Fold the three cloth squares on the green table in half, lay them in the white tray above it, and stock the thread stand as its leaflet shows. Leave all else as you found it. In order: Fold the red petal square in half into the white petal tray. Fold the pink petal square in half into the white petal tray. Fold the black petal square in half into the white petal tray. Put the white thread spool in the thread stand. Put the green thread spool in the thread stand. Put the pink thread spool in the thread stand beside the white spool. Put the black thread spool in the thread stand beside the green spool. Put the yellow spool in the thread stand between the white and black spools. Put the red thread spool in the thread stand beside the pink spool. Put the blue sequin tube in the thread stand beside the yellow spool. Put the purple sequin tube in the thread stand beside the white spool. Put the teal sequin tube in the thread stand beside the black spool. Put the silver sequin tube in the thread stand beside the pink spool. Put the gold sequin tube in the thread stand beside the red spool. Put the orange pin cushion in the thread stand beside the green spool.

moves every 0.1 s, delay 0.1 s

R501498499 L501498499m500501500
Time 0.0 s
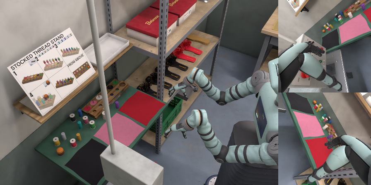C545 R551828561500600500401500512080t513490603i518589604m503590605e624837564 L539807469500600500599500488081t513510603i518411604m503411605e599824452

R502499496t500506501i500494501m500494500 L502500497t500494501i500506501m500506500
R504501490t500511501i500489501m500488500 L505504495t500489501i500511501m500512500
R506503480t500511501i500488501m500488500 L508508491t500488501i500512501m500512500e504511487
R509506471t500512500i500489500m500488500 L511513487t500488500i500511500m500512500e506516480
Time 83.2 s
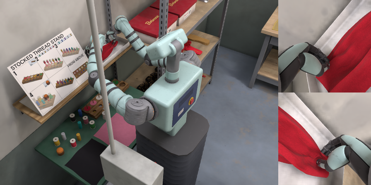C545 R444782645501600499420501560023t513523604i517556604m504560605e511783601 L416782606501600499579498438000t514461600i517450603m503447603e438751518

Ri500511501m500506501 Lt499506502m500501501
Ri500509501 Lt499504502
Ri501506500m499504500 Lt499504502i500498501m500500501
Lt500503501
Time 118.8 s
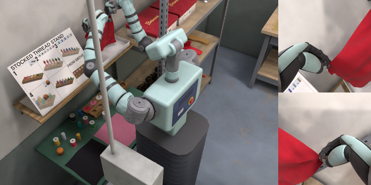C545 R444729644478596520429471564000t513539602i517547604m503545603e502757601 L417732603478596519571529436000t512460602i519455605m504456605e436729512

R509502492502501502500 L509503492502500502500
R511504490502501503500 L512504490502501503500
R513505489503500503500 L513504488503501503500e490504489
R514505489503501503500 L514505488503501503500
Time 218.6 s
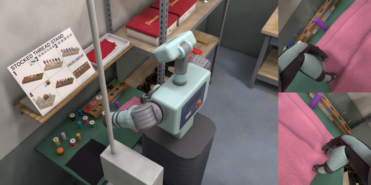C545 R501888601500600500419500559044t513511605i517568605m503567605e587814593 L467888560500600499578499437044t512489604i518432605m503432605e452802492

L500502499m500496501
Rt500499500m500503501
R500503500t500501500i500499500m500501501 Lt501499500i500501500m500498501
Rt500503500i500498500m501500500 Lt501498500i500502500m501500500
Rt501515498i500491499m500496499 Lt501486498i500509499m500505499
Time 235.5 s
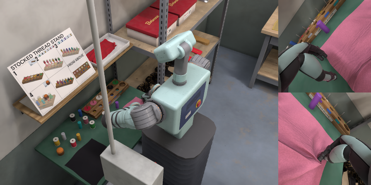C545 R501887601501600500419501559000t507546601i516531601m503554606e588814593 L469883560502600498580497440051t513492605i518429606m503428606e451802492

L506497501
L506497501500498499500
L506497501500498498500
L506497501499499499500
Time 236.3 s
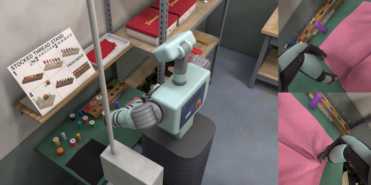C545 R501887601501600500419501559000t507546601i516531600m503554606e588814593 L473882562506600496582493444053t513494605i517428606m503428606e454803494

L502504499e503500504
L502504499
L501504499
L501505499
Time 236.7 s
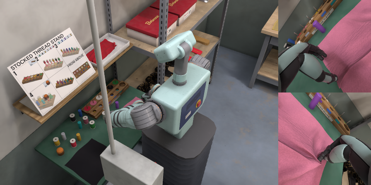C545 R501887601501600500419501559000t507546601i516531600m503554606e588814593 L474884562505600496583493444053t513494605i517428606m503428606e455803495

L501504499
L501503499
L501503498
L500503498
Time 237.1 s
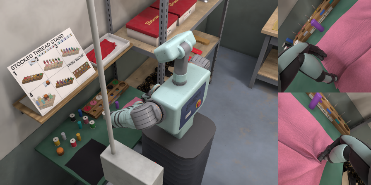C545 R501887601501600500419501559000t507546601i516531600m503554606e588814593 L475886562506600496583493444053t513494605i517428606m503428606e457804495

L500503499
hold
L500501499
Lm501499500
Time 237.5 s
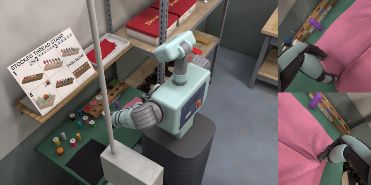C545 R501887601501600500419501559000t507546601i516531600m503554606e588814593 L474887562505600496583494444053t513494605i517428606m503428605e458805495

L499500499
L497500500
L495500501i501499500
L493500502i501497500m500498501
L493500502m500497501
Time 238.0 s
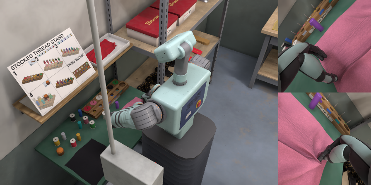C545 R501887601501600500419501559000t507546601i516530600m503554606e588814593 L474887563505600496583494444052t513494605i517430606m504429605e458805495

L493500502i500495500
L494501501i500494500m500495501
L495501501501500501500
L495502500502500503500i500493499m500494500
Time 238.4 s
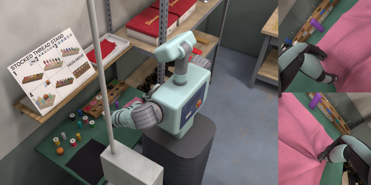C545 R501887601501600500419501559000t507546601i516531600m503554606e588814593 L472887564505600496582494444051t513494605i518430606m504430605e458804496

L497502499502499504500m500493500
L498502499502499504500i500494499
L499502499502500502500i500498500m499493501
L500502498502500501500i500502500
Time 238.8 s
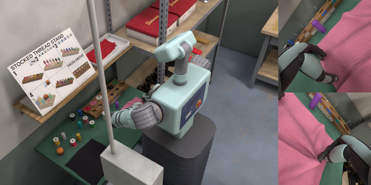C545 R501887601501600500419501559000t507546601i516531600m503554606e588814593 L470888564500600500583500444056t512495605i518424605m504429604e459805495

L500502498501500501500i500504501m499497501
Lt501492500i500508501m500503500
Lt501485499i500511500m500506499
Lt501483498i499510499m500507499
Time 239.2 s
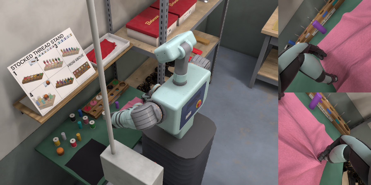C545 R501887601501600500419501559000t507546601i516531600m503554606e588814593 L471888564499600501583501444054t512494605i518429606m503426605e459805495

Lt501485499m500506500
Lt501484499i500505500m500505500
Lt501485499i500504500m500505500
Lt501488499i500502500m500504500
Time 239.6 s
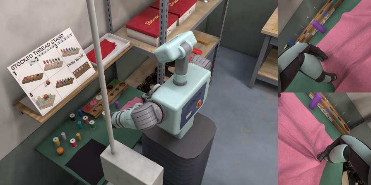C545 R501887601501600500419501559000t507546601i516530600m503554606e588814593 L471888564500600501583501444043t512491604i517437605m504433605e459805495

Lt501490499i501500500
Lt501491499i500498500
Lt501492499
Lt501494500i500497500m500499500
Lt501497500i500495500m500496500
Lt501499501i500494501m500495501
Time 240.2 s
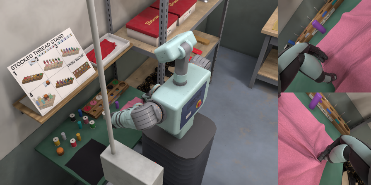C545 R501887601501600500419501559000t507546601i516530600m503554606e588814593 L471888564500600501583501444041t512491604i518438605m504437604e459805495

Li500495501m500495501
Lm500496501
Lt500495500i500501500m500501501
Li500502500m500502500
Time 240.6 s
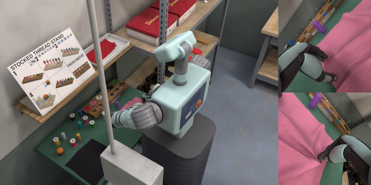C545 R501887601501600500419501559000t507546601i516530600m503554606e588814593 L471888564499600501583501444046t512493605i518434606m504433605e459805495

hold
Lt501496500i500502500
Lt501487499i500508499m500504499
Lt502478497i500513498m500507499
Lt502475496i500514497m500507499
Lt502475495i500511497m500507499
Lt502478495i500508498m500507499
